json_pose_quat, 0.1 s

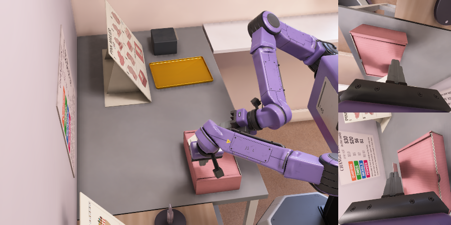R 518 -2 164, 78 -32 -54, -57 -2 -82, 0. L 585 91 125, 1 -37 -93, 100 3 0, 0. Camera 805 991 1186, -9 -73 -68, -99 13 0
{"right": {"position": [0.518, -0.002, 0.164], "rotation": [0.219, -0.571, 0.666, -0.428], "gripper": 0.000}, "left": {"position": [0.585, 0.091, 0.125], "rotation": [0.137, 0.685, 0.703, -0.133], "gripper": 0.000}}

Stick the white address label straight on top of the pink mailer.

{"right": {"position": [0.496, -0.003, 0.135]}, "left": {"position": [0.584, 0.090, 0.125]}}
